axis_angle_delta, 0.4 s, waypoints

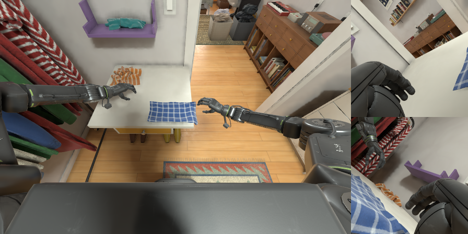R 540 -153 848, 35 66 -67, 32 58 74, 50, tips 12 8 104, 18 70 105, 3 70 105, -10 71 102, -23 73 92. L 591 255 899, 30 -30 -91, -64 64 -42, 40, tips 12 -13 105, 18 -65 105, 3 -66 105, -11 -66 102, -23 -68 92. Base. Head 0 57. Camera 124 1 1399, 54 0 -84, 0 -100 0

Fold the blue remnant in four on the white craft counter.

right position: -0.3 0.7 -2.7; rotation: 0.84 -0.41 0.36 14.7; thumb: 0.0 0.0 0.0; index: 0.0 0.0 0.0; middle: 0.0 0.0 0.0; ring: 0.0 0.0 0.0; little: 0.0 0.0 0.0
left position: 0.0 0.0 0.0; gripper: 4.0; thumb: 0.0 0.0 0.0; ring: 0.0 0.0 0.0; little: 0.0 0.0 0.0
base: 0.0 0.0 0.0
